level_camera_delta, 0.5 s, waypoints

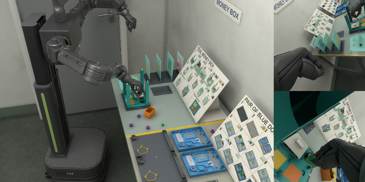R -13 1025 1416, 14 95 -26, 97 -9 21, 0, tips 13 34 104, 20 43 105, 5 44 105, -9 36 47, -18 35 43. L -56 834 1910, 1 100 0, -85 0 53, 0, tips 11 -32 104, 16 -40 105, 5 -37 59, -8 -34 52, -18 -33 47. Base. Camera 1092, -1 58 82, 100 2 0

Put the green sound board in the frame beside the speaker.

R500510505499501500500t501509497i498495498m500497499r500500500l501499500 L500500500500501500500t501497499i500499500m500500501r500500501l500500501 B500500500
